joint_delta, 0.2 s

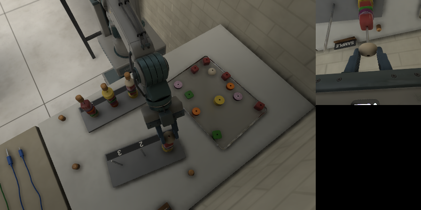R joints 26 24 22 77 -13 44 7, 715 -127 187, 59 -10 -80, 16 99 0, 34. Torso joints 352. Base. Camera 804 -213 712, -35 20 -92, 51 86 -1

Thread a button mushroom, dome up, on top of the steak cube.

R499502497516498482503499 B500500500
